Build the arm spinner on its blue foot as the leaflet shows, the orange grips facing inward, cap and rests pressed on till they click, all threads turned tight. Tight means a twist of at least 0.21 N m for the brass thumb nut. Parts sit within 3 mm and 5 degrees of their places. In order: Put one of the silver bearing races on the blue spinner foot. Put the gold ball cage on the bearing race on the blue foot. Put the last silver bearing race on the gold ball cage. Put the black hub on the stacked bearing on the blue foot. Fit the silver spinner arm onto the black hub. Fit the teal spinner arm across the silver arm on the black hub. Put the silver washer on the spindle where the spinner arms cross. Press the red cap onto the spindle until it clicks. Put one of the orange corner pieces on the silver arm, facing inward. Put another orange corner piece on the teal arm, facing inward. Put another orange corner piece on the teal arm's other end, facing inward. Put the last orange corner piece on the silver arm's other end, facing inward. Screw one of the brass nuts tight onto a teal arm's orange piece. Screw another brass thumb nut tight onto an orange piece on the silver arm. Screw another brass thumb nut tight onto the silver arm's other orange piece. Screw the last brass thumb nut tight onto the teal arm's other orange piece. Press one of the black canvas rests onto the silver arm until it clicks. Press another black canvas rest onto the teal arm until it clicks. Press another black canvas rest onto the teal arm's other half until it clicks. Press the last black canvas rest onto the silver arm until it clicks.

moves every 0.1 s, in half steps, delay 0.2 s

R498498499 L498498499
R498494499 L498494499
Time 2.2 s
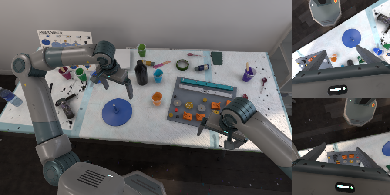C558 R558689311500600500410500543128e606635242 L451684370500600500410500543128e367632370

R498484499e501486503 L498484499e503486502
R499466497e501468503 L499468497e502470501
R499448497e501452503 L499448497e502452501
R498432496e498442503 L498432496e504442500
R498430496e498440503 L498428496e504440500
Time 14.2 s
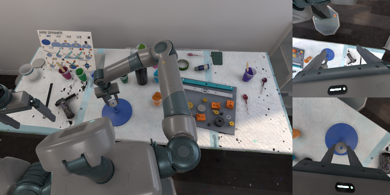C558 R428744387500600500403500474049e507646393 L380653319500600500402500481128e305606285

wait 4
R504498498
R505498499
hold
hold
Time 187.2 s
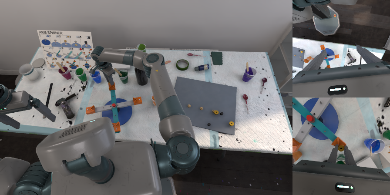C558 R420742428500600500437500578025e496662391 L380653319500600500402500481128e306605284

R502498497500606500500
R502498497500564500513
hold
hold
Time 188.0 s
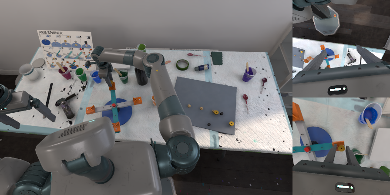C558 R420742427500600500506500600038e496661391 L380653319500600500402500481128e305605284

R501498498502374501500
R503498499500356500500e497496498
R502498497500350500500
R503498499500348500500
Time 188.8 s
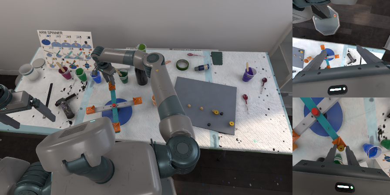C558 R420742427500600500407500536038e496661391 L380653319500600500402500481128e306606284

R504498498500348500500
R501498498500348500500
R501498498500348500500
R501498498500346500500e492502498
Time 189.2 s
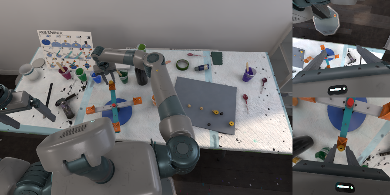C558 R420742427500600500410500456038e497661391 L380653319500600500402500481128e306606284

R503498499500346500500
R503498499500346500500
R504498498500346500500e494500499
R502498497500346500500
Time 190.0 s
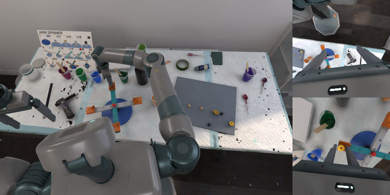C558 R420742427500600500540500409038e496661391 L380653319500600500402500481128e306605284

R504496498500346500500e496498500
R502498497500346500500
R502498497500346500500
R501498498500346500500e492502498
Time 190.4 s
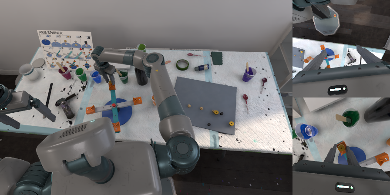C558 R420742427500600500597500476038e496661391 L380653319500600500402500481128e306606284

R501498498499348502500
R503498499499354502500
R504498498499392502500
hold
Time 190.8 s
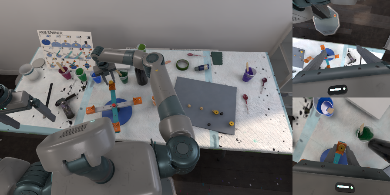C558 R420742427500600500584500555038e496661391 L380653319500600500402500481128e306605284

hold
hold
R501498498
hold
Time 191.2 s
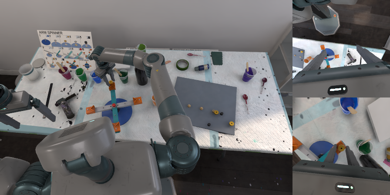C558 R420742427500600500559500581038e496661391 L380653319500600500402500481128e305605284

R501498498500500500462
hold
hold
hold
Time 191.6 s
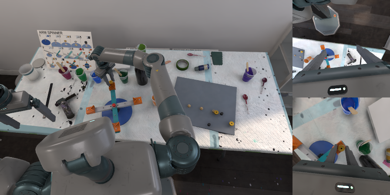C558 R420742428500600499558500582027e496662391 L380653319500600500402500481128e305605284

R504498498500508500500
R504498498500544500500e496496500
R504498498500590500500
R502498497500626500500
R502498497501644498500e492502498
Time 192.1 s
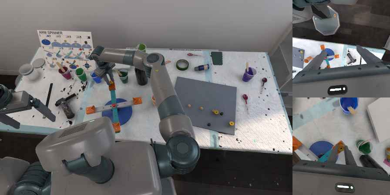C558 R420742428500600499562500579027e496661391 L380653319500600500402500481128e305605284

R502498497500650500500
R501498498500652500500e492502498
R501500498500652500500
R501498498500654500500e494500499
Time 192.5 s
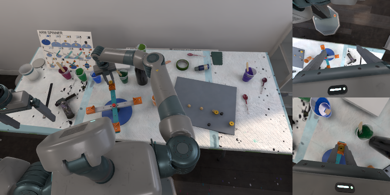C558 R420742427500600500599500510027e497661391 L380653319500600500402500481128e306605284

R504498498500654500500
R504498498500654500500
R504498498500654500500e496498500
R504498498500654500500
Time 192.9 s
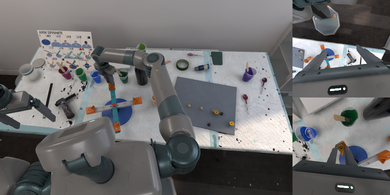C558 R420742427500600500576500435027e497661391 L380654319500600500402500481128e306606284

R503498499500654500500
R501498498500654500500
R501498498500654500500e492502498
R501498498500652500500
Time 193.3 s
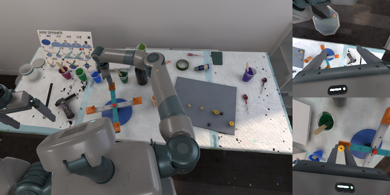C558 R420742427500600500504500400027e497661391 L380653319500600500402500481128e306606284

R503498499500652500500
R503498499500652500500e495504497
R503498499500654500500
R503498499500654500500e494500499
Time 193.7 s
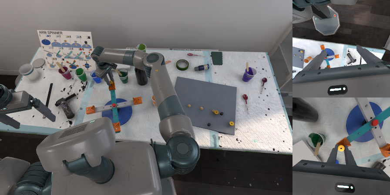C558 R420742427500600500430500429027e496661391 L380653319500600500402500481128e306606284

R501498498500654500500
R501498498502654501500
R502498497502654501500e496502500
R502498497502654501500
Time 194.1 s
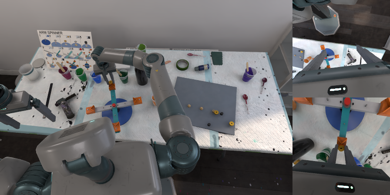C558 R420742428500600500400500492027e496661391 L380654319500600500402500481128e306606284

R504498498500654500500e494500499
R504500498499654502500
R502500497500654500500
R502498497502646501500e496504500
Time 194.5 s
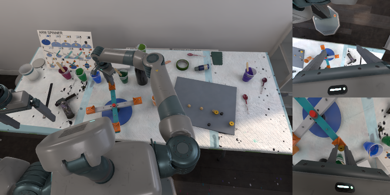C558 R420742428501600500434500575027e496661391 L380653319500600500402500481128e306606284

R502498497502608501500
R502498497502564501512
hold
R503498499500502500500
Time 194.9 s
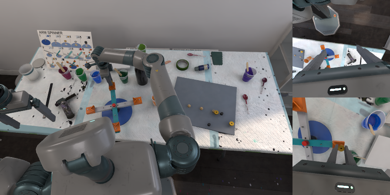C558 R420742428501600500494500600027e496662391 L380653319500600500402500481128e306605284

R503498499500458500500
R503498499500414500500e494502499
R501498498500380500500
R501498498500364500500e494498499
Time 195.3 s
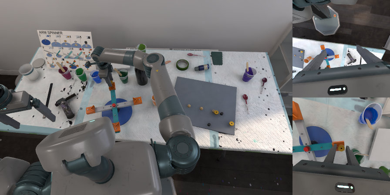C558 R420742427500600500501500600039e496662391 L380653319500600500402500481128e306605284

R501498498500358500500
R504498498500356500500
R503498499500356500500e494502499
R504498498500356500500
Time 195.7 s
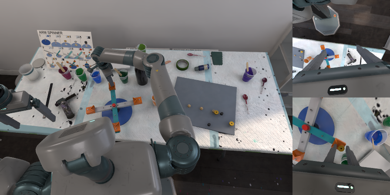C558 R420742427500600500439500579039e496661391 L380653319500600500402500481128e306606284

R501498498500356500500
R502498497500354500500e493500500
R501498498500354500500
R503498499500354500500
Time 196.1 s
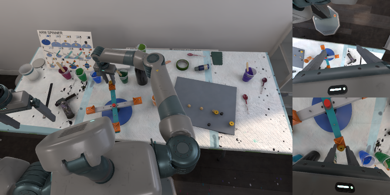C558 R420742427500600500400500505039e497662391 L380653319500600500402500481128e305605284

R503496499500354500500e494498499
R503496499500356500500
R504498498500356500500
R502498497500356500500
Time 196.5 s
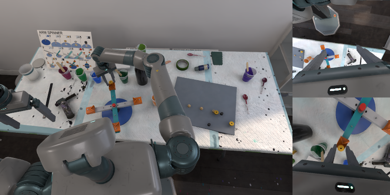C558 R420742427500600500425500434039e497661391 L380653319500600500402500481128e306606284

R504498498500354500500e494500499
R503498499500354500500
R503498499502354501500
R501498498502356501500e496500500
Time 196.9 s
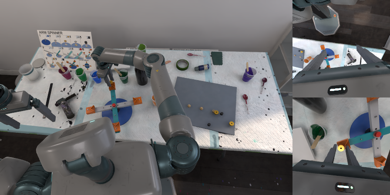C558 R420742427500600500493500400039e496661391 L380653319500600500402500481128e306606284

R501498498502356501500
R501498498500356500500
R502496497500354500500e494500499
R504498498500354500500
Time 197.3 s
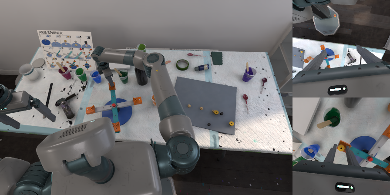C558 R420742428500600500557500418039e497661391 L380653319500600500402500481128e306606284

R504498498500354500500
R503498499500362500500e492500498
R503498499500398500500
hold
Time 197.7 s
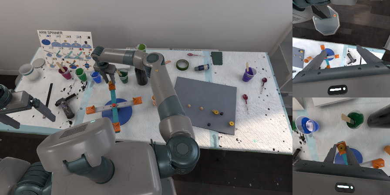C558 R420742427500600500600500491039e496661391 L380653319500600500402500481128e306606284

hold
hold
hold
hold
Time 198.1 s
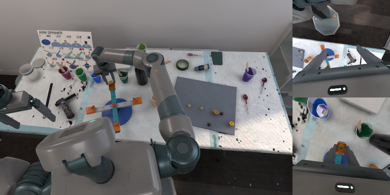C558 R420742428500600500597500525039e496661391 L380653319500600500402500481128e306605284

R502496497500500500462
R502496497500506500500
R501496498502542501500
R503496499502584501500
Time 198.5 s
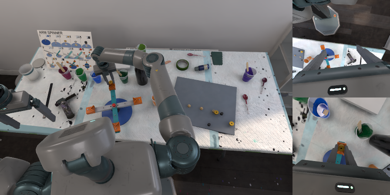C558 R420742428500600500597500525027e496661391 L380653319500600500402500481128e306605284

R503496499500620500500e494504499
R503496499500636500500
R503496499500642500500e494498499
R501496498500644500500
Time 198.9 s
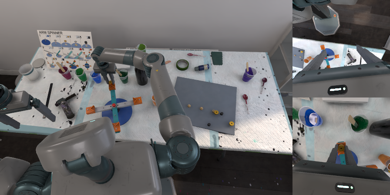C558 R420742428500600500597500474027e496661391 L380653319500600500402500481128e306606284

R503496499500644500500
R504496498500646500500e494502499
R504496498500646500500
R504496498500646500500e494500499
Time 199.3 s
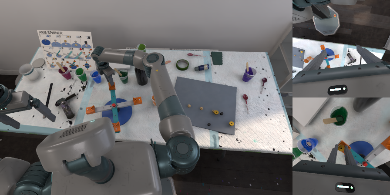C558 R420742428500600500552500415027e496661391 L380653319500600500402500481128e306606284

R501498498500644500500
R501498498500644500500e492500498
R501498498500644500500
R502496497500646500500
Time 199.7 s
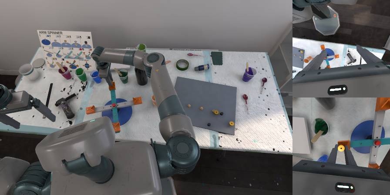C558 R420742428500600500477500403027e496661391 L380653319500600500402500481128e305605284

R504496498500646500500e494502499
R504496498500646500500
R504496498499646502500e493500500
R502498497500646500500
